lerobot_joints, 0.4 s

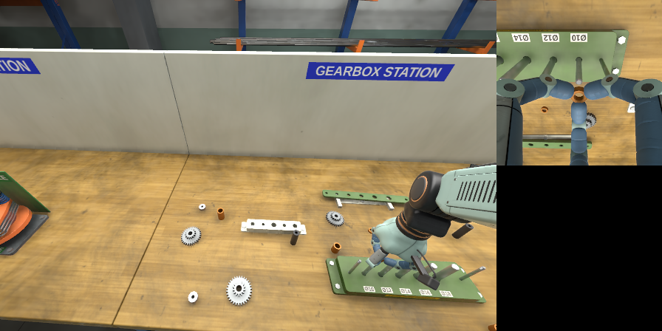R joints 20 -3 130 4 45 -83, 291 -109 132, -1 0 -100, 50 87 0, 14, tips 0 -15 132, 13 7 131, -13 7 131. Torso joints 250. Base. Camera 57 215 646, 75 4 -66, 6 -100 0
{"j1.pos": 20.3, "j2.pos": -3.2, "j3.pos": 130.0, "j4.pos": 4.3, "j5.pos": 45.2, "j6.pos": -83.3, "grip.pos": 10, "thumb_x.pos": 0.0, "thumb_y.pos": -15.2, "thumb_z.pos": 131.5, "index_x.pos": 12.7, "index_y.pos": 7.2, "index_z.pos": 131.3, "middle_x.pos": -13.0, "middle_y.pos": 7.1, "middle_z.pos": 131.4, "t1.pos": 250.1, "forward.pos": 0.0, "left.pos": 0.0, "turn_left.pos": 0.0}

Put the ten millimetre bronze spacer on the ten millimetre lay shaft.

{"j1.pos": 20.0, "j2.pos": 0.3, "j3.pos": 132.0, "j4.pos": 4.7, "j5.pos": 39.7, "j6.pos": -83.6, "grip.pos": 0, "thumb_x.pos": 0.0, "thumb_y.pos": -12.8, "thumb_z.pos": 129.9, "index_x.pos": 9.7, "index_y.pos": 4.2, "index_z.pos": 129.3, "middle_x.pos": -9.0, "middle_y.pos": 5.2, "middle_z.pos": 128.8, "t1.pos": 250.1, "forward.pos": -0.2, "left.pos": -0.1, "turn_left.pos": 0.0}
